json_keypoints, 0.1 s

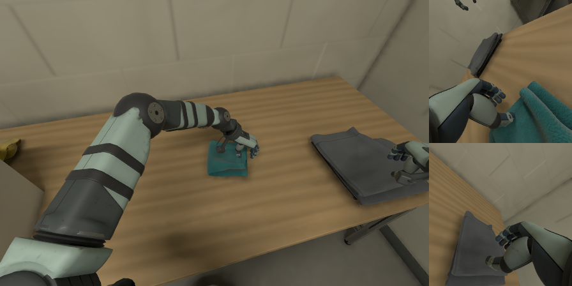R 545 -323 218, 25 -1 -97, 97 1 25, 33, tips 12 16 104, 17 62 105, 3 62 105, -11 63 102. L 606 48 40, 1 -3 -100, -29 96 -3, 31, tips 12 -18 105, 18 -61 105, 3 -61 105, -11 -62 102. Base. Head 17 49. Camera 130 22 639, 63 20 -75, 30 -96 0
{"right": {"points": [514.7, -322.0, 334.6, 519.3, -323.1, 211.8, 570.8, -322.8, 225.2], "thumb": [12.2, 16.5, 104.3], "index": [17.4, 62.4, 105.2], "middle": [3.3, 62.2, 105.3], "ring": [-10.6, 62.7, 102.2]}, "left": {"points": [604.8, 51.2, 160.1, 598.9, 72.2, 39.4, 613.9, 23.4, 41.0], "thumb": [12.1, -17.8, 104.6], "index": [17.5, -61.4, 105.2], "middle": [3.3, -61.5, 105.3], "ring": [-10.8, -61.9, 102.0]}, "base": [0.0, 0.0, 0.000], "head": [0.300, 0.849]}

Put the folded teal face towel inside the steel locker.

{"right": {"points": [514.7, -321.7, 334.7, 519.2, -323.0, 211.8, 570.7, -322.6, 225.3], "thumb": [12.3, 16.2, 104.3], "index": [17.4, 62.5, 105.2], "middle": [3.3, 62.6, 105.3], "ring": [-10.6, 62.8, 102.2]}, "left": {"points": [603.7, 53.3, 168.5, 597.1, 78.3, 47.0, 616.0, 16.9, 50.4], "thumb": [12.1, -9.2, 104.6], "index": [17.5, -69.0, 105.2], "middle": [3.3, -69.1, 105.3], "ring": [-10.8, -69.5, 102.0]}, "base": [0.1, 0.0, 0.000]}
